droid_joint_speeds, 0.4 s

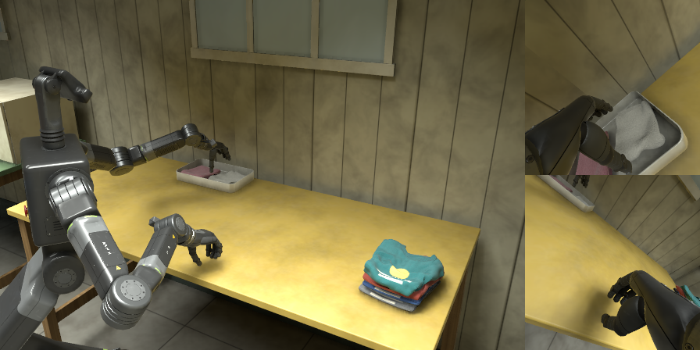R joints 19 63 -36 137 32 -57 38, 381 -192 48, 15 8 -98, 89 42 17, 30, tips 15 24 125, 21 69 126, 4 69 125, -12 70 121, -27 72 109. L joints 56 37 -32 72 20 -68 39, 675 406 103, 19 9 -98, -89 -42 -21, 96, tips 15 9 124, 21 -101 125, 4 -104 126, -12 -105 122, -28 -99 105. Torso joints 267. Base. Camera -31 -1491 905, 40 83 -39, 90 -44 -2

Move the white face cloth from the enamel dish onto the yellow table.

[0.00, 0.00, 0.00, 0.00, 0.00, 0.00, 0.00, 0.69, 0.000, 0.000, 0.000, 0.000, 0.000, 0.000, 0.000, 0.000, 0.000, 0.000, 0.000, 0.000, 0.000, 0.000, 0.000, -0.01, -0.01, -0.01, -0.02, -0.02, 0.02, 0.01, 0.40, 0.000, -0.034, -0.001, 0.000, 0.041, 0.000, 0.000, 0.039, -0.001, 0.000, 0.038, 0.000, 0.000, 0.039, 0.007, 0.000, 0.000, 0.000, 0.000]
